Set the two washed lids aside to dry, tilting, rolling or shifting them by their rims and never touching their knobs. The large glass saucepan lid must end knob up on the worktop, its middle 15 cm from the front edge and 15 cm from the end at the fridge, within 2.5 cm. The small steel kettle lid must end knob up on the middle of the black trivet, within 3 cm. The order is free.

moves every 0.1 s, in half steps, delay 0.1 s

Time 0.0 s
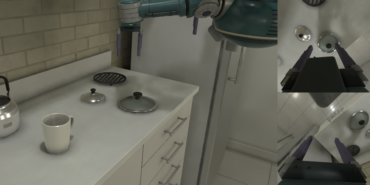C522 R577554571500600500404500472080e631509577 L494580551500600500596500528080e496526496

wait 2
Le499492499
hold
L500498497500502500500e497484494
L500498486500508500500
L500496472500518500500
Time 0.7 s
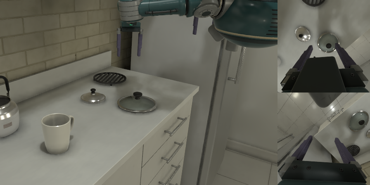C522 R577554571500600500404500472080e631509577 L494579550500600500596500526080e495523495

L499496453501528499500
L499494442503536500500
L500492434501542499500
L501492432501542499500
L501492429501544499500
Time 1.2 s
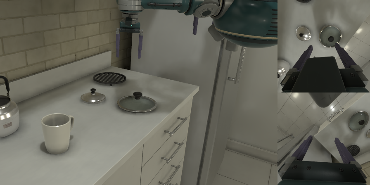C522 R577554571500600500404500472080e631509577 L494578537500600502600500498080e496513481

L501492429500542500500
L502492431500544500500
L500492434501542499500e529462444
L501492435501540499500e532474441
L501492441501536499500e530486448
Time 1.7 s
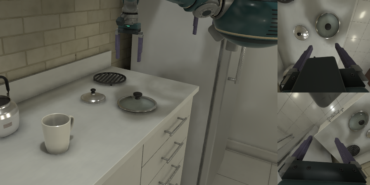C522 R577554571500600500404500472080e631509577 L494576521501600503593500464080e502501466

L502494453500530500500e525490459
L500496469500520500500e517498472
L500500486500510500500
L500500494
hold
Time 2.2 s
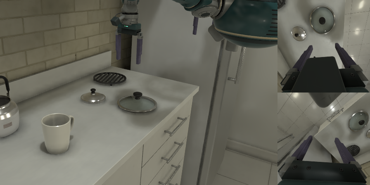C522 R577554571500600500404500472080e631509577 L494575514502600503586500450080e506500460

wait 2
R500504500 L500504500
R500514500e500514500 L500516500e499514501
R500530500e500530500 L500530500e499528501
R500544500e500542500 L499542501e499540501
R500552500e501548501 L500550500e499544504
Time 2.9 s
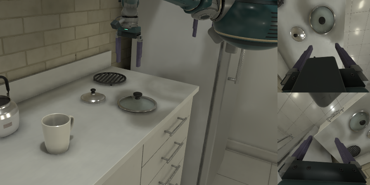C522 R577559571500600500404500472080e631514577 L494580514502600503587500450080e506504460

R500552500e501548501 L500554500e499546501
R500546500e500544500 L500546500e500544500
R500544500e500544500 L500544500e500544500
R500540500e500542500 L500540500e500542500
R500540500e500540500 L500540500e500540500
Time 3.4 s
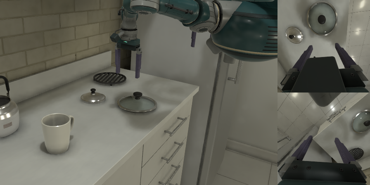C522 R577571571500600500404500472080e631525578 L494592514502600503587500450080e506515461

R500538500e500538500 L500538500e500538500
R500540500e500538500 L500538500e500538500
R500538500e500538500 L500538500e500538500
R500538500e500538500 L500538500e500538500
R500536500e500538500 L500536500e500538500
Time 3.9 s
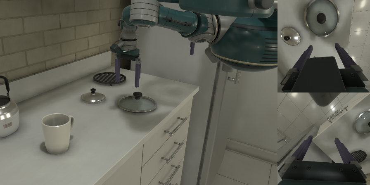C522 R577580571500600500404500472080e631534578 L494601514502600503587500450080e506524461

R500538500e500538500 L500538500e500538500
R500536500e500536500 L500536500e500538500
R500536500e500536500 L500536500e501536501
R500536500e500540500 L500536500e501540499
R500532500e500538500 L500532500e501540499
